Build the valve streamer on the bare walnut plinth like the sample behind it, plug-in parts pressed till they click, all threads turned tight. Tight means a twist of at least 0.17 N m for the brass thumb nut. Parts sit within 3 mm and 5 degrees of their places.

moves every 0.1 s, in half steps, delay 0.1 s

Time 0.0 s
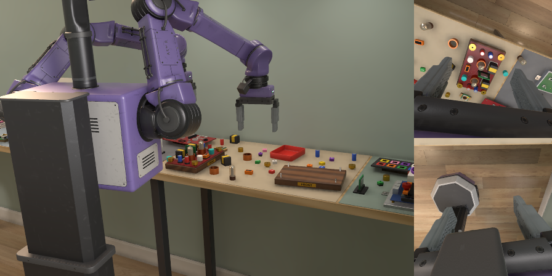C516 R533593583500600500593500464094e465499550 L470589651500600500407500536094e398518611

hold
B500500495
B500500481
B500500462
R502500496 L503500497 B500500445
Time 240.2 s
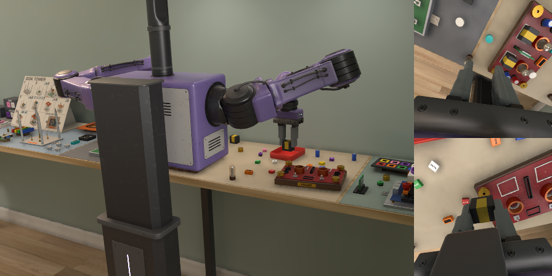C516 R571625639500600500582500442035e589549557 L448609690500600500597500477032e367564672

R631512424498470499500
R614542434498472499500
R587566448498478499500
R555576468
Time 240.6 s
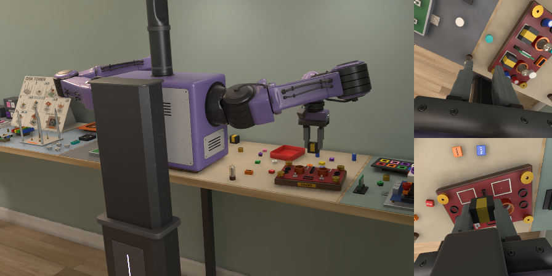C516 R589627628500600500590500456035e591555545 L448608690500600500597500477032e367564672

R527566483
R511542493
hold
hold
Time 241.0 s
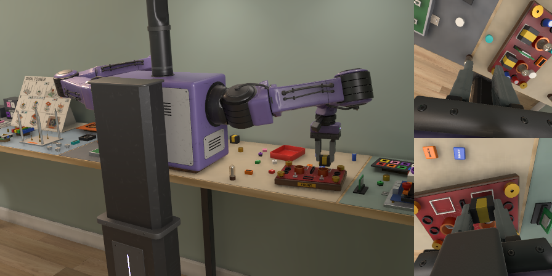C516 R595637625500600499591500459035e591558545 L448609690500600500597500477032e367564672

hold
hold
R500502500
R497504500
R497508500
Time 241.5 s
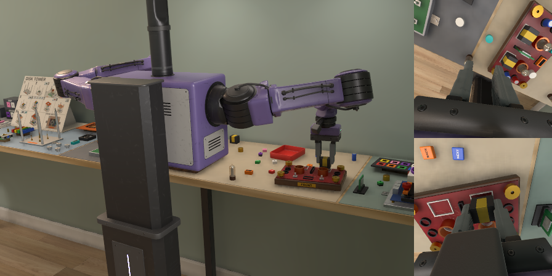C516 R595637625500600500591499460035e591558545 L448609690500600500597500477032e367564672

R498510499
R500512500
R500514500
R500514500
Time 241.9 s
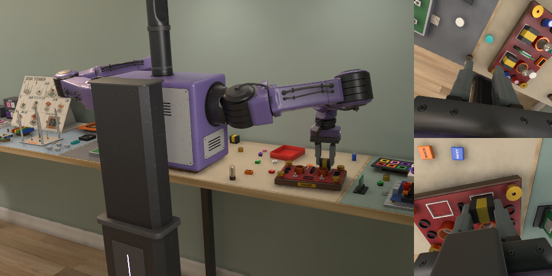C516 R594639625500600500591499460035e591558545 L448609690500600500597500477032e367564672

R500514500
R500514500
R500520500
R500524500
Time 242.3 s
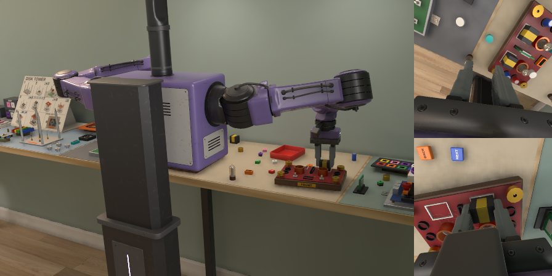C516 R594640625501600500591499460035e591558546 L448608690500600500597500477032e367563672

R501528498
R503502503
R500500500
hold
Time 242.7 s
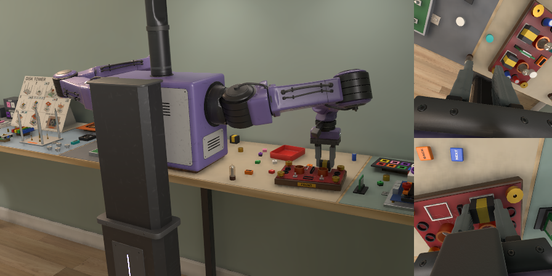C516 R595640625501600500591500460035e591558546 L448609690500600500597500477032e367564672

hold
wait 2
R498496499
R498494499
hold
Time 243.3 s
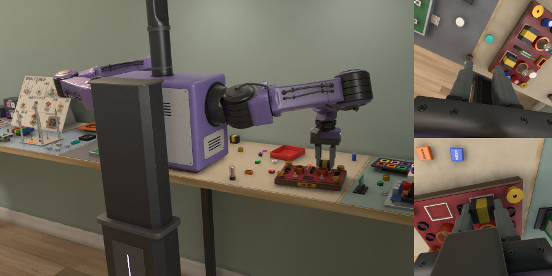C516 R595640625501600500591500460035e591558545 L448608690500600500597500477032e367564672

hold
hold
R498498499500500500500
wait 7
R498498499500500500510
R498498499500500500508
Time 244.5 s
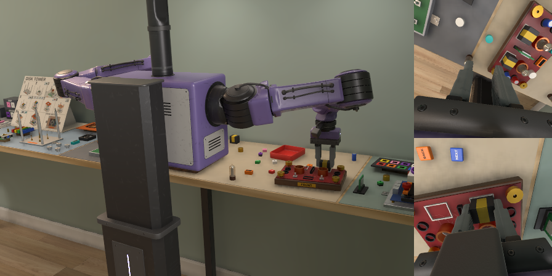C516 R595640625501600500591500460035e591558545 L448609690500600500597500477032e367564672

hold
R500500500
R500496500
R500470500499500502500
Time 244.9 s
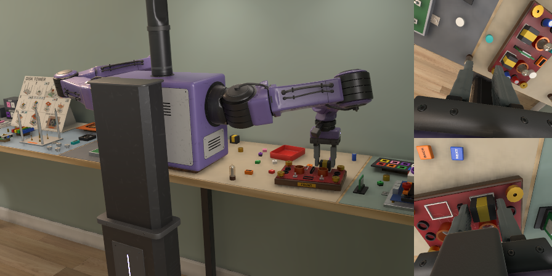C516 R594640625501600500591500459043e591558545 L448609690500600500597500477032e367564672

R499440502
R492406504
R476394506
R440410516
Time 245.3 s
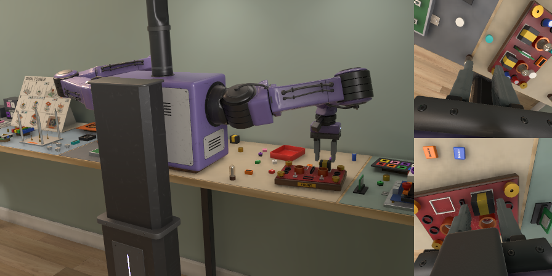C516 R594631625500600500591500459043e590555544 L448609690500600500597500477032e367564672

R406442526e496470523
R378480534498502499500e497472547
R366506540e498476566
R361522543e495476579
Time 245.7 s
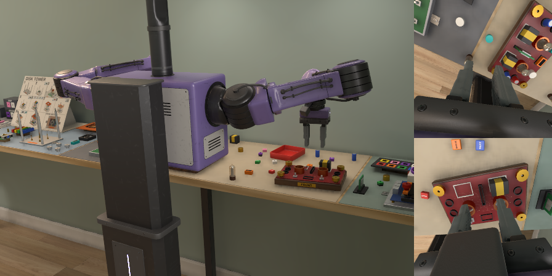C516 R581622629501600500591499459043e590550549 L448609690500600500597500477032e367564672

R359528542500502503500
R359530542500502503500
R359530542500504503500e480480603
R359532542
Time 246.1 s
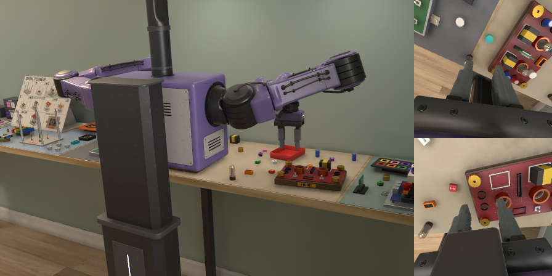C516 R560626635501600499591499458043e588546563 L448609690500600500597500477032e367564672

R360534540
R364540538502502501500e459494612
R377544536e457502605
R405550527e465516586
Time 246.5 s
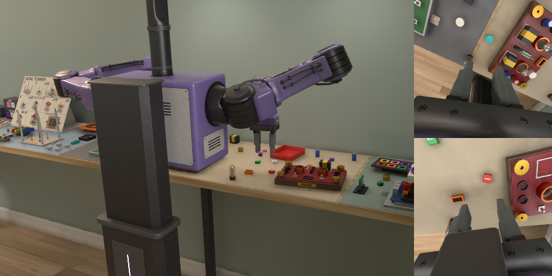C516 R540631641501600499590499457043e582545580 L448609690500600500597500477032e367564672

R438550519
R465538510
R486524504
hold
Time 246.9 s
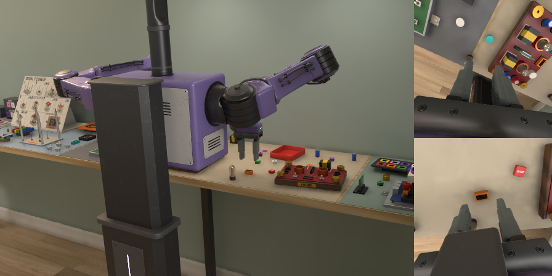C516 R530638644500600499590499456043e579547588 L448609690500600500597500477032e367563672

hold
hold
R500504500
R502522501500502500500
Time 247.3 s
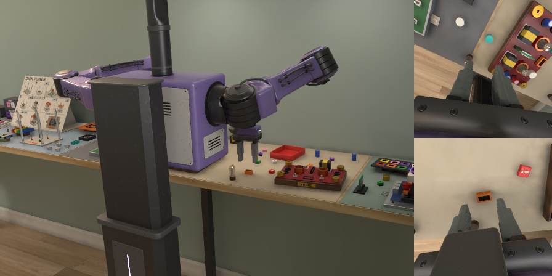C516 R529639644500600499590500456043e579547588 L448609690500600500597500477032e367563672

R503544500
R503560500502502501500
R503562500502502501500e504538511
R503546500e501526508
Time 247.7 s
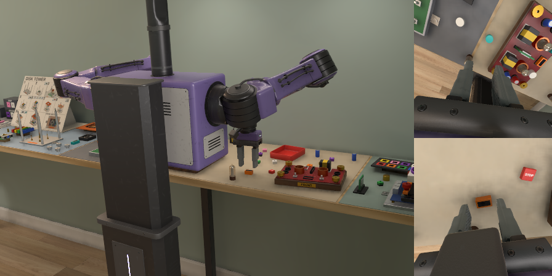C516 R530646644500600500590500456043e579551590 L448609690500600500597500477032e367563672

Re502518504
hold
hold
hold
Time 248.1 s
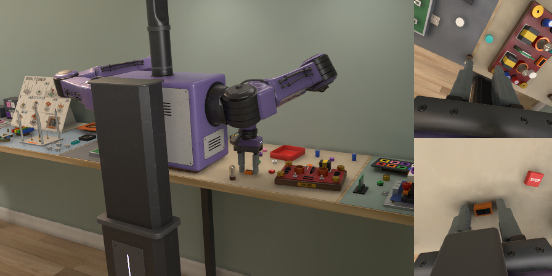C516 R530650644500600500589500455043e579553590 L448609690500600500597500477032e367564672

R500500500500500500460
R500500500500500500460
R498500499500500500473
hold
R500496500
R502472501
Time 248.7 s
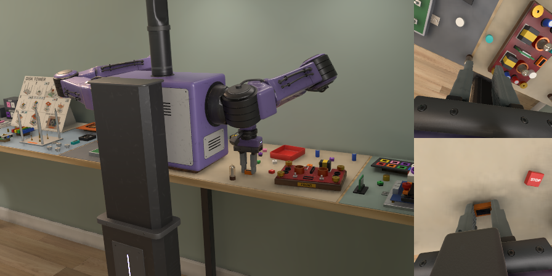C516 R530650644500600500589500455027e579553590 L448609690500600500597500477032e367563672

R505446504500496500500
R517422514500484500500e508470475
R531414526500470500500
R545422537500458500500
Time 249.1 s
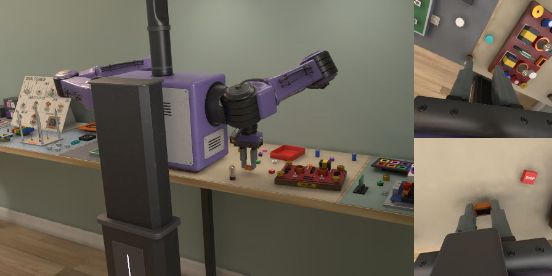C516 R531642645499600500591500458027e580549587 L448609690500600500597500477032e367563672

R554436545498452499500
R557450547498450499500
R557462547500448497500e504512498
R554476545501452498500
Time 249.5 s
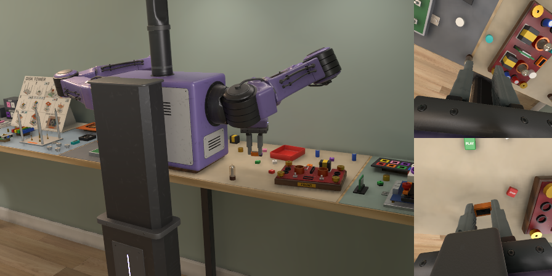C516 R538632652500600500598500481027e581548585 L448609690500600500597500477032e367563672

R548492540501456498500
R535500529500470500500
R520502517500482500500
hold
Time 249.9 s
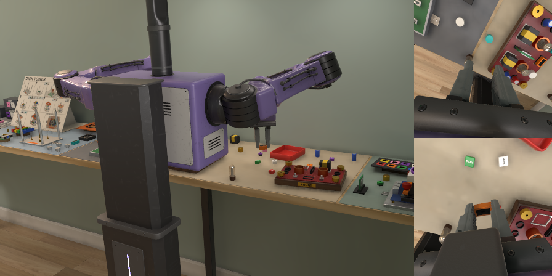C516 R545631657500600500600500503027e581551586 L448609690500600500597500477032e367563672

hold
hold
hold
hold
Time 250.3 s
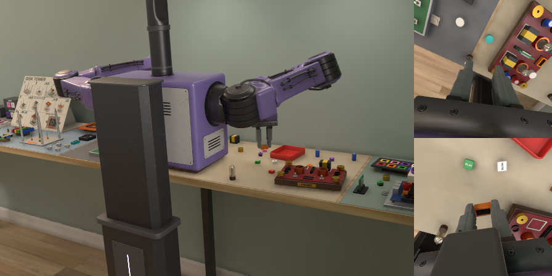C516 R546631658500600500600500505027e581551586 L448609690500600500597500477032e367563672

B500500492
B500500478
B500500460
R504500498 L504500498 B500500445
B500500434
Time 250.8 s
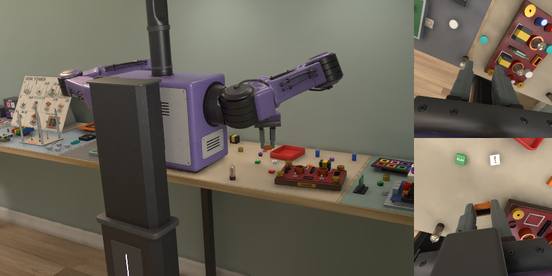C516 R551631652500600500600500498027e582551575 L456609690500600500595500470032e377563680

R504500498 L506500499 B500500426
B500500422
B500500422
B500500426
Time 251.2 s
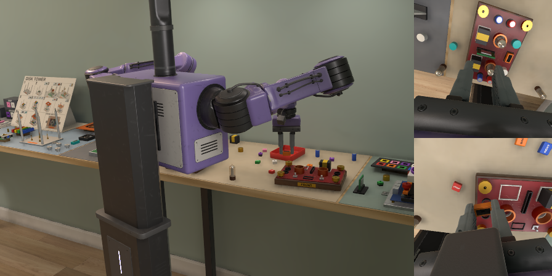C516 R567631631500600500598500478027e581551548 L481609688500600500587500451032e402563694

B500500434
B500500446
B500500461
L496500501 B500500477
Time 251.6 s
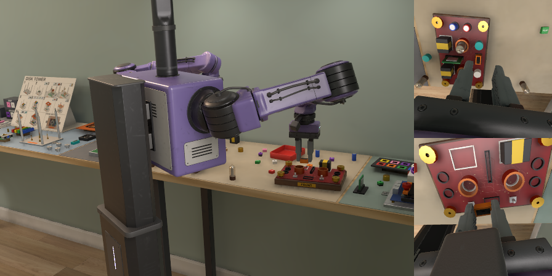C516 R576631611500600500592500461027e576551529 L502609682500600500578500437032e422563702

hold
R497500503 L495500503
hold
hold
